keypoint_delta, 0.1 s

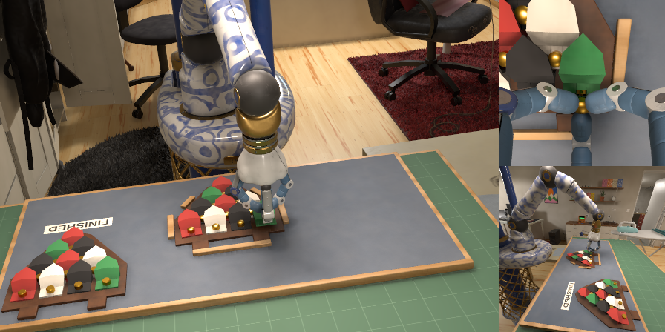R -23 663 1010, -1 99 11, 92 5 -39, 9, tips 0 -12 131, 11 6 132, -11 6 131. Base. Camera 707, -4 49 87, 100 8 0

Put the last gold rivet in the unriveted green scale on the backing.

R500509501507500496492499502t500510493i486491488m515491487 B500500500
